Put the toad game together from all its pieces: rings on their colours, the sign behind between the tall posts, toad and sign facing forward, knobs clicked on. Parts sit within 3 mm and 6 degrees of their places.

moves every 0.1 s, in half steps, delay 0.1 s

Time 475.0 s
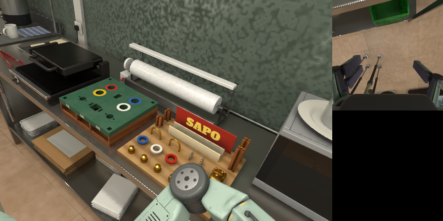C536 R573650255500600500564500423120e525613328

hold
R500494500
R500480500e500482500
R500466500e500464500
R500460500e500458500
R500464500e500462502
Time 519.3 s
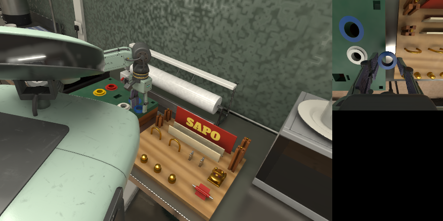C536 R482638452500600499579499438048e400605424

R477488598e517504512
R478500592e517508514
R481512580e515510514
R486528557
R492538533
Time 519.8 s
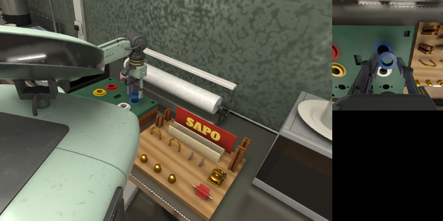C536 R476639474500600499579499438048e404607428

R496534516
R500522504
R500512500502500500500
R500506500
hold
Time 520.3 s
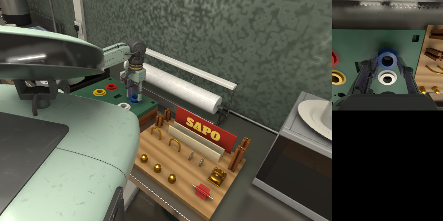C536 R475645476500600500578500438048e403610428

R500502500
hold
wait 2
R502502500
R502504498
R502508498
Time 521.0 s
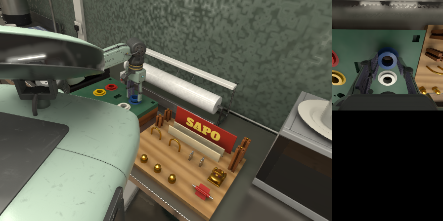C536 R476645476500600500578500438048e403611429

R500510500
R500510500
R500512500
R500510500
R500508500
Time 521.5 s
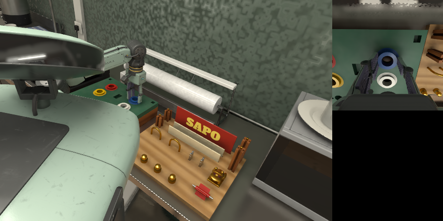C536 R476648476500600500578500438048e403612429

R500506500
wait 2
R500504500
R500502500500500500510
R500502500500500500507
hold
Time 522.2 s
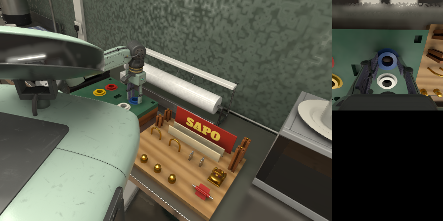C536 R476648476500600500578500438052e403612429

hold
R500496500500500500507
R502486498
R511476493500500500484e508480497
R533470476
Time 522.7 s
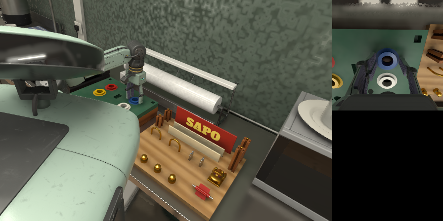C536 R476646476500600500578500438061e404610429

R555468456
R571476442
R582484433e543476511
R582492435e547478511
R580498436e549482512
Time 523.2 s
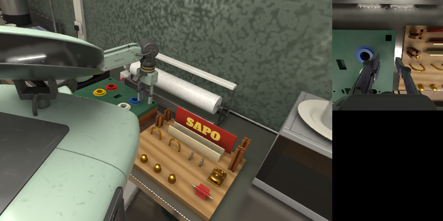C536 R496640460500600500579500438040e414604431

R566508447e541490511
R551516459e531496510
R529520475
R509520491
hold
